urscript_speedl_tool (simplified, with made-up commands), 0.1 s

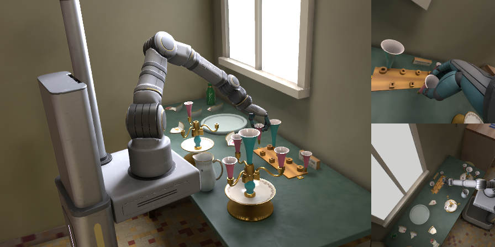R 242 595 1342, 5 99 15, 95 0 -32, 19, tips 13 22 104, 20 53 105, 5 54 104. Base. Camera 761, -3 38 92, 100 7 0

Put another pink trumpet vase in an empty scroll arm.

speedl(in_tool([-0.049, -0.220, -0.076, -0.03, 0.01, 0.09]), a=5)
rq_move(242)
set_thumb([0.000, 0.000, 0.000])
set_index([0.000, 0.000, 0.000])
set_middle([0.000, 0.000, 0.000])
set_base([0.000, 0.000, 0.00])
